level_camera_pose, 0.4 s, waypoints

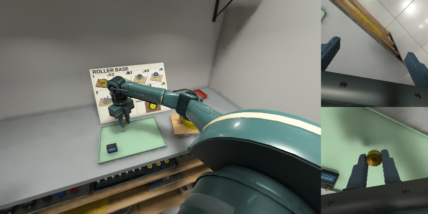R -177 437 485, 1 100 -1, 59 0 81, 24. L -372 171 116, 0 100 0, -67 0 -74, 110. Base. Head -48 35. Camera 495, 0 57 82, 100 0 0
R456609371501600499559500581024 L407543279500600500433500426110 B500500500 E500500

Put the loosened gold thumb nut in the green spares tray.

R454619371500600499563500578000 E501500
